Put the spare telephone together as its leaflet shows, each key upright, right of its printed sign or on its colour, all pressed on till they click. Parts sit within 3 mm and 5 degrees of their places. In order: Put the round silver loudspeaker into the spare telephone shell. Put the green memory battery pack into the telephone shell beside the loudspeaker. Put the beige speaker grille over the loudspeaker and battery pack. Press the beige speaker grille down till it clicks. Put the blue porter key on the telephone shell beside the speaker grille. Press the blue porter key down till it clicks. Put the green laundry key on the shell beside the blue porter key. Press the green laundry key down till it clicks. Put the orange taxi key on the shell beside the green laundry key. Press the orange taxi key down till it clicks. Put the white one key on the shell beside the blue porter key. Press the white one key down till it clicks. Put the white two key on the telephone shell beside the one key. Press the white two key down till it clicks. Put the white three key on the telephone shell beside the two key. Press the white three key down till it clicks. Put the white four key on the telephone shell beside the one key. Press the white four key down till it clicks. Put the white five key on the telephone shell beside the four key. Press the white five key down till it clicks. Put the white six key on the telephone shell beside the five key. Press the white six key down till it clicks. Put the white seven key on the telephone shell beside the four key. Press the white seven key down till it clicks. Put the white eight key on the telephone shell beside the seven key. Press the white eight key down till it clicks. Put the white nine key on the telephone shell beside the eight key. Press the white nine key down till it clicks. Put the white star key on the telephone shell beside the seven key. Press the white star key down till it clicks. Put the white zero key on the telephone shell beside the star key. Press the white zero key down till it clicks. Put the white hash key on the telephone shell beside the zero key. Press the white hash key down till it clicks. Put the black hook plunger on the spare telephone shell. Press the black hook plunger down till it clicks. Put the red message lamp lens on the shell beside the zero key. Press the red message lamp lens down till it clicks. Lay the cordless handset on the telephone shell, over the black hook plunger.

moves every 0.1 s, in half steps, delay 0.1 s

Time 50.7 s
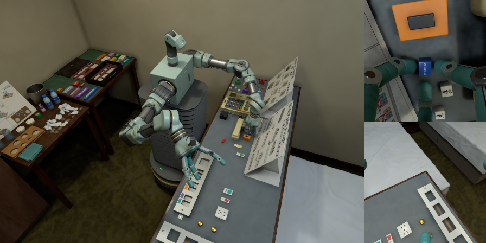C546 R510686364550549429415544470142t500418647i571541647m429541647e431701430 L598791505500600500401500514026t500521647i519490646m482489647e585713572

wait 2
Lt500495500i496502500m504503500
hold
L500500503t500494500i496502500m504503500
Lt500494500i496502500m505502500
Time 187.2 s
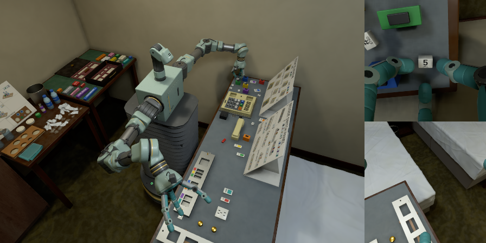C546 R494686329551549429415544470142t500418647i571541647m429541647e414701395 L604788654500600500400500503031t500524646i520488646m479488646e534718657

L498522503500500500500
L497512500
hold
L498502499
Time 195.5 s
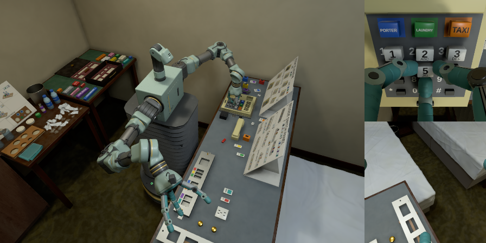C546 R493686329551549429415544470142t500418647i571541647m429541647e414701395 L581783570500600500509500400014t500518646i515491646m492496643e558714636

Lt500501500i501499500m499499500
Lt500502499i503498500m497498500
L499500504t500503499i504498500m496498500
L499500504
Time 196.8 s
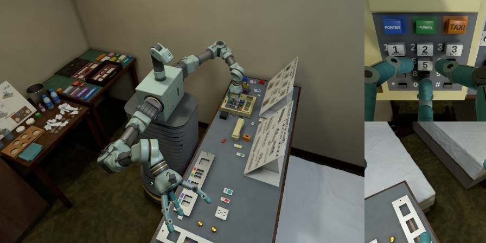C546 R493686329551549429415544470142t500418647i571541647m429541647e414701395 L581780571500600500509500400025t500522646i521488647m487493643e557713637

Lm496497502
Lt500497500i496502500m501500501
L502498501t500496501i495503500m503502501
L503498500
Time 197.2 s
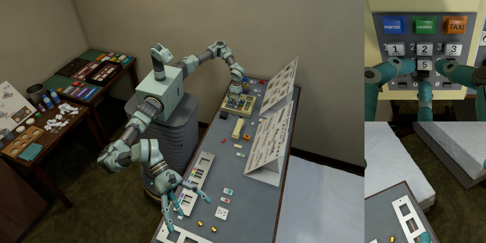C546 R493686329551549429415544470142t500418647i571541647m429541647e414701395 L581779570500600500509500400025t500521646i518489647m483490646e557713637

L504498501t500495500i495503500m504502500
L506498499t500494500i495503500m505503500
L506498499t500494500i495503500
L506498499t500495500i495503500m505503500
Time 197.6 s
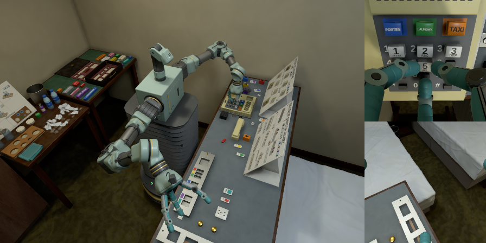C546 R493686329551549429415544470142t500418647i571541647m429541647e414701395 L581779570500600500509500400012t500514647i512493647m488493647e558713636

L503502500t500494500i495503500m505503500
L500508500t500494500i495503500m505503500
L499518502t500494500i495503500m505503500
L499522502t500497499i496502498m504502498
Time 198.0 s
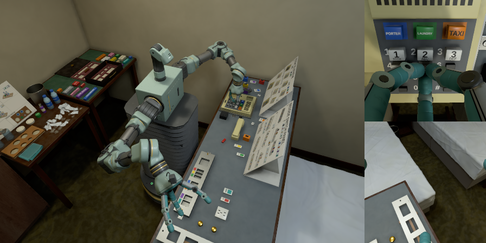C546 R493686329551549429415544470142t500418647i571541647m429541647e414701395 L582780570500600500509500400001t500508647i508495647m492496647e558713636

L499524502t500493496i491505495m509505495
L499518502t500490494i487508492m513507492
L499490504i488508493m512507493
L498460503t500491496
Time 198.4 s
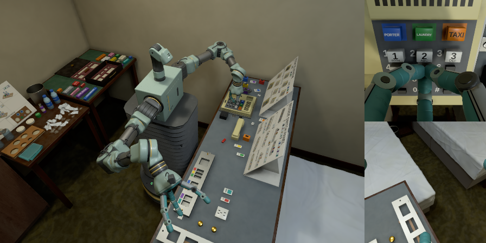C546 R493686329551549429415544470142t500418647i571541647m429541647e414701395 L582781570501600500509500400000t500506647i506496647m494496647e558713636

L498454503
hold
L496482502
hold
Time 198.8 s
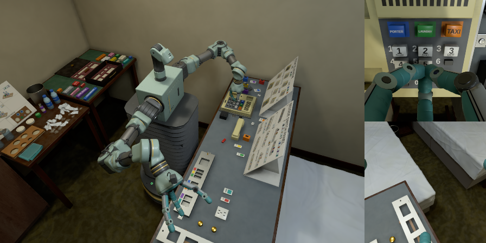C546 R494686329551549429415544470142t500418647i571541647m429541647e414701395 L582775570500600500509500400000t500506647i506496647m494496647e558711636

hold
hold
Lt500494497i492505496m508505496
L498496509500498500500t500496498i494504497m505503497
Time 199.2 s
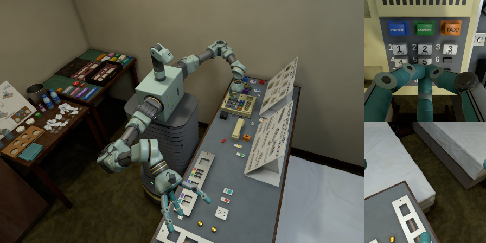C546 R493686329551549429415544470142t500418647i571541647m429541647e414701395 L582775570500600500509500400000t500506647i506496647m494496647e558711636

L501488538500494500500t500502498i499500498m500500498
L505482576500488500500t500511499i508495499m492495499
L509482617500482500500t500516500i514492500m486492500
L510486643500478500500t500514501i514492501m487492501
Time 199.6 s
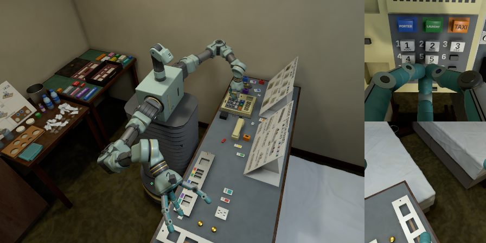C546 R494686328551549429415544470142t500418647i571541647m429541647e414701395 L583773577500600500513500401007t500513646i509494646m490494646e552711643

L512494657500476500500i509495500
L512496660500474500500m496498500
L512500660500474500500m499500500
L512502660503474500500
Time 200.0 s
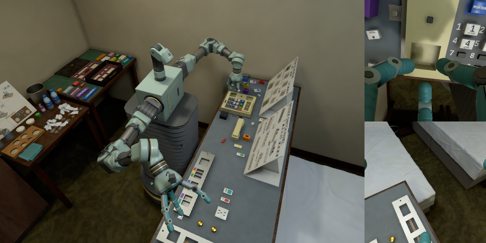C546 R493686329551549429415544470142t500418647i571541647m429541647e414701395 L585772598500600499524499403031t500524647i520488646m480488647e540714653

L510512656503476500500
L510526646503476500500
L507550610500482500500
L505566569501486498500
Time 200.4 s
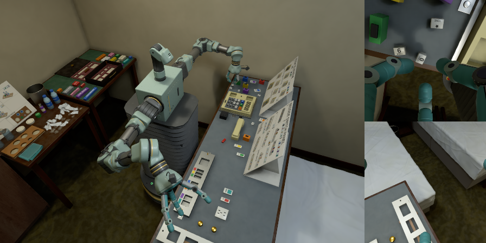C546 R493686329551549429415544470142t500418647i571541647m429541647e414701395 L587775626500600500539500408032t500524647i521488646m479488647e526718662

L500556533
hold
hold
hold
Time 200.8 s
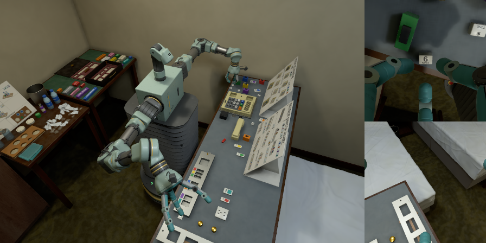C546 R494686329551549429415544470142t500418647i571541647m429541647e414701395 L588783633500600500544500410032t500524647i521488646m479488647e524718663

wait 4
L498498499
hold
hold
hold
L497516500
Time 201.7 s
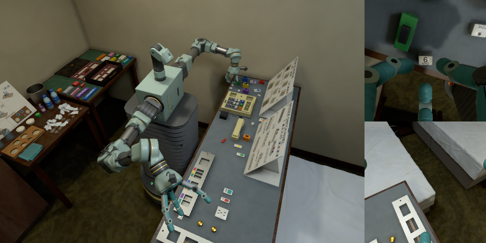C546 R494686329551549429415544470142t500418647i571541647m429541647e414701395 L588784632500600500544500410032t500524647i521488646m479488647e524718663

L497532500
L497540500
L497534500
L497522500
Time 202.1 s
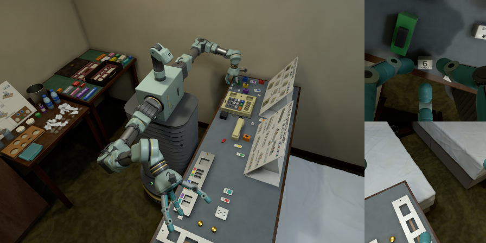C546 R493686329551549429415544470142t500418647i571541647m429541647e414701395 L587788632500600500544500410032t500524647i521488646m479488647e525718663

L497514500
hold
hold
hold
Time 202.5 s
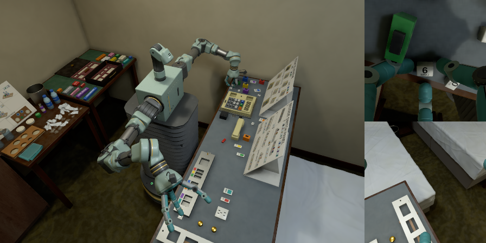C546 R493686329551549429415544470142t500418647i571541647m429541647e414701395 L587791632500600500544500410032t500524647i521488646m479488647e525719662

Lt500495500i497502500m504502500
Lt500487500i490506500m511506500
L499498502
Lt500496499i494504500m505503499
Lt500496498i497504498m502501499
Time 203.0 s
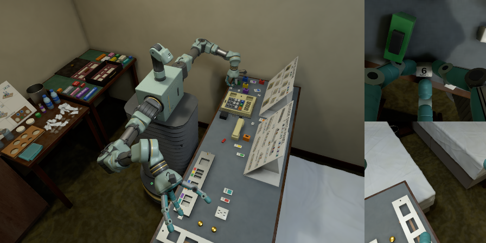C546 R493686329551549429415544470142t500418647i571541647m429541647e414701395 L587791632501600500544500410017t500516648i516489648m488493647e525719662

Lt500493496i493507495m504503497
Lt500488495i490508494m508505495
Li490509494m508505495
Lm506503497
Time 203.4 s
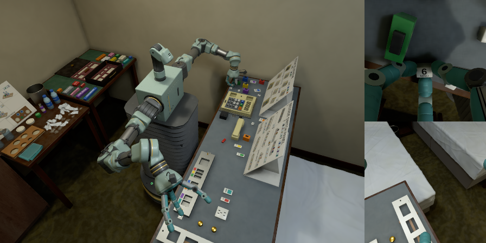C546 R494686329551549429415544470142t500418647i571541647m429541647e414701395 L587791632500600500544500410014t500516647i515489647m491495645e525719662

Lt500491496i492509495m503502498
Lt500492497i494509496m501501500
hold
Lm502501499
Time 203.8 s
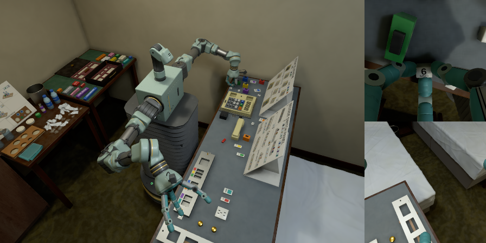C546 R494686329551549429415544470142t500418647i571541647m429541647e414701395 L587791632500600500544500410014t500516647i515489647m491495645e525719662

Lt500491496i493510495m504502498
hold
hold
L497488500
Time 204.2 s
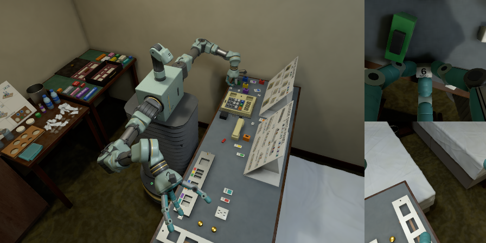C546 R494686329551549429415544470142t500418647i571541647m429541647e414701395 L587791632500600500544500410013t500516647i515489647m492495645e525719662

L497470500
L498436499t500492497i494510496m501501499
L499408492500502500500
L492404454499508502500
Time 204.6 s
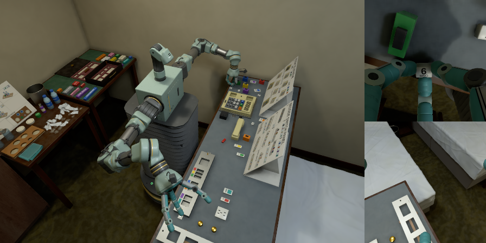C546 R494686329551549429415544470142t500418647i571541647m429541647e414701395 L587787632500600500543500410013t500516647i515489647m492495645e524718663

L486416409499514502500t500491496i493510496m502501499
L480446370500520500500i492510495m503502499
L478470350500522500500t500490495i491511494m504503498
L475486344500522500500t500489495i490511494
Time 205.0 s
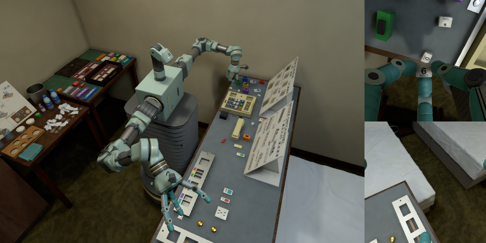C546 R493686329551549429415544470142t500418647i571541647m429541647e414701395 L585773618501600500536500407013t500516648i516489647m492495645e531716659

L474494342499522502500
L472496341499522502500e594482428
L472500341499522502500t500492497i493510496m500501500e600484417
L474504342500520500500e601482406
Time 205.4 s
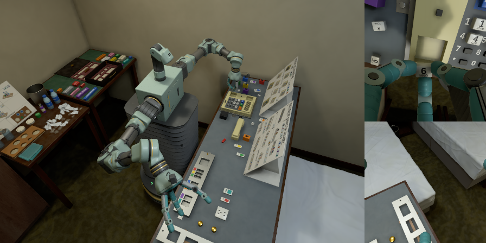C546 R494686329551549429415544470142t500418647i571541647m429541647e414701395 L582772591500600500524500403013t500516647i516489647m492495644e546714649

L476512349500520500500
L478528373500518500500i492510495m501501499
L483542402497516500500t500491496
L489536442i491510495m502502499
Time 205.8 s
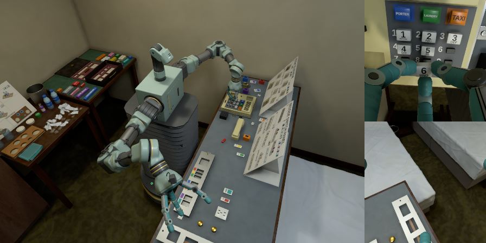C546 R494686329551549429415544470142t500418647i571541647m429541647e414701395 L578774570500600501514501401014t500516648i516490647m492495645e558713636

L493520472497506500500
Lm502501499
hold
hold
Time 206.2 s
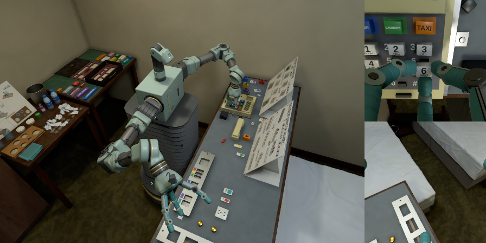C546 R493686329551549429415544470142t500418647i571541647m429541647e414701395 L577779562500600500510500400014t500516648i516490647m492495645e562715630

hold
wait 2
L499498504
hold
L499498504m500501500
